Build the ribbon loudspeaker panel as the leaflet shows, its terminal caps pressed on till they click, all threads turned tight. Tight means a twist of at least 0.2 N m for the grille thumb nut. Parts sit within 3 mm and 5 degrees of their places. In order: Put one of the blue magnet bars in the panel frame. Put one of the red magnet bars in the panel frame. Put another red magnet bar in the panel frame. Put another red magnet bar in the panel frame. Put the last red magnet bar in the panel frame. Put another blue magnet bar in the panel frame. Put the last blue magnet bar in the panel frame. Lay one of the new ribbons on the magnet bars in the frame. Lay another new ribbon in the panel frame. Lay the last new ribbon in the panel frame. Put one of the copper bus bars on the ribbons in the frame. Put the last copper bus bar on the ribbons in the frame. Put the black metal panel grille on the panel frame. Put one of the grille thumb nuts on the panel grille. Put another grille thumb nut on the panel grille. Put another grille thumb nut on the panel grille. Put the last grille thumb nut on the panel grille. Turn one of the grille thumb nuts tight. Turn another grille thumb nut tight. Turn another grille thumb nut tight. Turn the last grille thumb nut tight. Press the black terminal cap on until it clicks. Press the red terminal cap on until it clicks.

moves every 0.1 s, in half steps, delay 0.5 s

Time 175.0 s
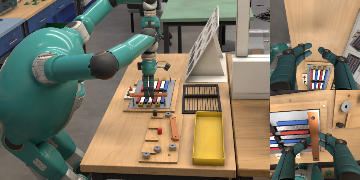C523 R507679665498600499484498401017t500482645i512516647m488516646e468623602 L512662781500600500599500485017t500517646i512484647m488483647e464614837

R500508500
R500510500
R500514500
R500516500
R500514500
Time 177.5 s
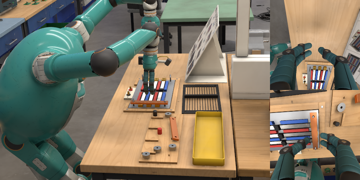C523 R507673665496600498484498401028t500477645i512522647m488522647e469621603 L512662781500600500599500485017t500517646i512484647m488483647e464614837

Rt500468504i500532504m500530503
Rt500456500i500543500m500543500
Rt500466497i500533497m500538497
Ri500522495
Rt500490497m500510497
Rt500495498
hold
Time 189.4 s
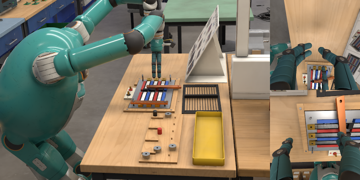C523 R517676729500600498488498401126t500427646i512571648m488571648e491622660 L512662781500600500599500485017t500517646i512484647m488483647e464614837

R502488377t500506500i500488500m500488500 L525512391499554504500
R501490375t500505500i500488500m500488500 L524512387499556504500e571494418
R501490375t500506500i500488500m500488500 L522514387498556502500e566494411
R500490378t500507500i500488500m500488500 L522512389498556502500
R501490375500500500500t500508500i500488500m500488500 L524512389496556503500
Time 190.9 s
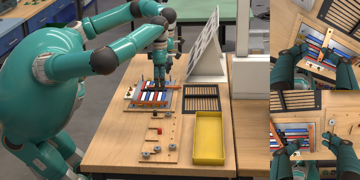C523 R517665656500600500488500401046t500462646i512525647m488525647e467620602 L525670712492600502523503403033t500525646i512476647m488476647e499618780

Rt500515495i500491497m500491497
Rt500501501i500502501m500502501
Rt500496502
hold
hold
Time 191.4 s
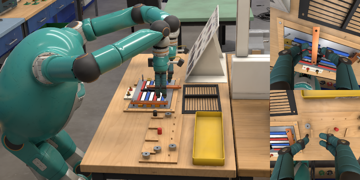C523 R517663630500600500488500401026t500475645i512519646m488519646e455621592 L527676705492600501510502400033t500525646i512476647m488476647e501622772

L494512499500502500500
Ri500501500 L489526498
L492534500500502502500e501506504
L496534499e501508504
L498528498500502500500
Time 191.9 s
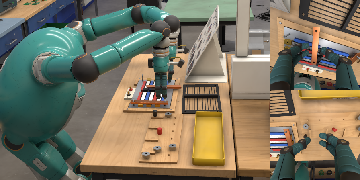C523 R517663629500600500488500401024t500479645i512520647m488520647e455621591 L527676705492600501510502400033t500525646i512476647m488476647e501622772

L498524500
L500512500
hold
L500500500
hold
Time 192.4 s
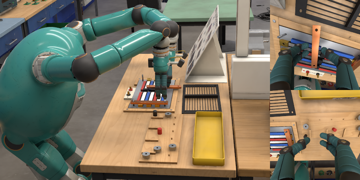C523 R517663629500600500488499401026t500478645i512521647m488521647e455621591 L525682704492600501508502400033t500525646i512476647m488476647e501623773

Lt500495500i500504500m500504500
Li500505500m500505500
Lt500495500i500505500m500505500
Lt500495500i500505500m500505500
Lt500495500i500505500m500505500
Lt500497500i500505500m500506500
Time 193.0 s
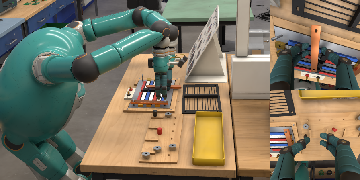C523 R517663629500600500488500401026t500478645i512521647m488521647e455621591 L525685704492600501508502400033t500525646i512476647m488476647e501625773

Lt500500499i500500499m500506500
Lt500495499i500503499m500504499
Lt500488495i500508497m500508496
L500498500t500481493i500513496m500512495
L500492500t500479491i500514495m500515494
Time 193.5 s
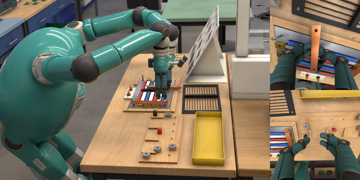C523 R517663629500600500488500401026t500478645i512521647m488521647e455621591 L525685704492600501508502400020t500519646i512482647m488482647e501625773

L499472504t500480491
L497454515500504498500
L486454552499514496500
L474466591498522492500
L468478613496526493500
L468484602498528492500
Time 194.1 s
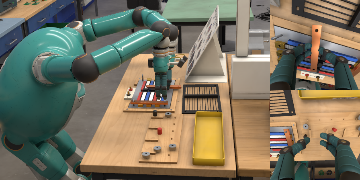C523 R517663629500600500488500401026t500478645i512521647m488521647e455621591 L525685704492600501508502400017t500518646i512484646m488483647e501625773

L477502568499520494500
L488518531500510498500
L496516511
hold
hold
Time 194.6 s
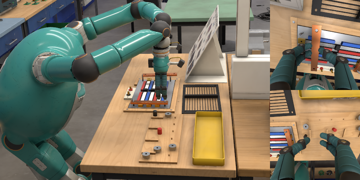C523 R517663630500600500488500401026t500478645i512521647m488521647e455621591 L521675721497600500494500400016t500518645i512485646m488484647e498620792

L500500500
hold
hold
hold
L500498502501498504500
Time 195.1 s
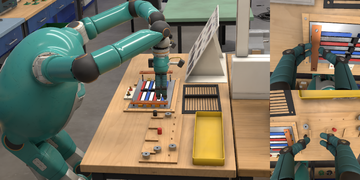C523 R517663629500600500488500401026t500478645i512521647m488521647e455621591 L518677730500600500484500401016t500518645i512484646m488484647e495620802

L501500504499498506500
L500504502499500506500
L500508500
L500508500
L500506500
L500506500
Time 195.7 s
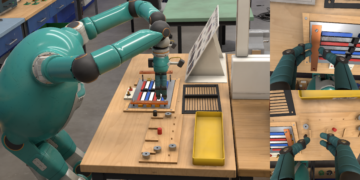C523 R517663629500600500488499401026t500478645i512521647m488521647e455621591 L518678731499600500485500401016t500518645i512484646m488484647e495621802

L500508500
L500508500
L498510500
L498512500
L500512500
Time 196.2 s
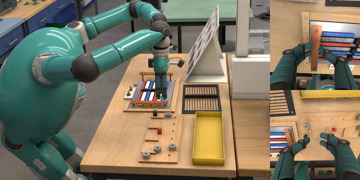C523 R517663629500600500488499401026t500478645i512521647m488521647e455621591 L518680731497600500485499401016t500518645i512484646m488484647e495622802

L500512500
L500512500
L500508500
hold
hold
